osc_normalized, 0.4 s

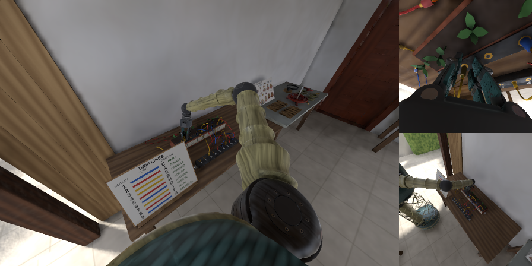R 752 -547 108, -18 30 -94, -86 -51 0, 24. Base. Head -45 42. Camera 109 -61 856, 52 -53 -67, -71 -70 0

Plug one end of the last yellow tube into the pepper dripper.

[0.046, -0.067, 0.189, 0.000, 0.000, 0.000, 0.57, 0.000, 0.000, 0.000, 0.000, 0.000]
